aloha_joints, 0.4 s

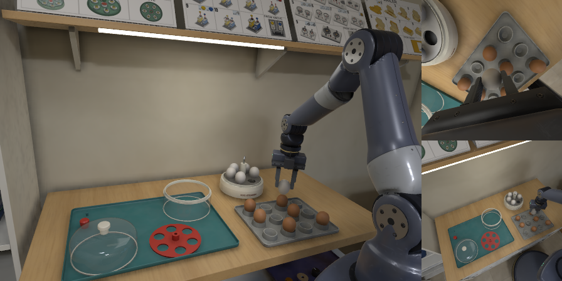R joints 21 37 91 0 52 28, 471 -156 123, 0 0 -100, -75 -66 0, 42. Torso joints 572. Base. Camera -52 612 540, 75 -59 -29, -60 -79 7
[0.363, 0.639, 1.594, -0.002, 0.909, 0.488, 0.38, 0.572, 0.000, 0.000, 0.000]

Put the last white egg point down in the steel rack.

[0.317, 0.802, 1.298, -0.004, 1.040, 0.838, 0.33, 0.572, 0.000, 0.000, 0.000]
